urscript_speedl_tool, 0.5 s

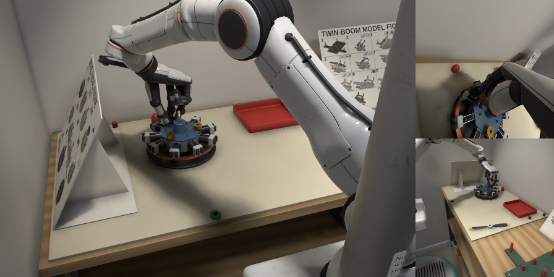R -125 528 1002, 8 100 -5, 55 0 83, 12, tips 20 51 175, 34 83 178, 9 87 177, -14 57 85, -30 57 77. Base. Camera 628, -1 52 86, 100 2 0

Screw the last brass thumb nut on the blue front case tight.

speedl(in_tool([0.002, 0.000, 0.000, 0.08, 0.00, 0.74]), a=5)
rq_move(255)
set_thumb([0.002, 0.005, -0.003])
set_index([-0.001, -0.002, -0.002])
set_middle([-0.001, -0.003, -0.001])
set_ring([-0.001, 0.003, -0.007])
set_little([-0.001, 0.001, -0.004])
set_base([0.000, 0.000, 0.000])
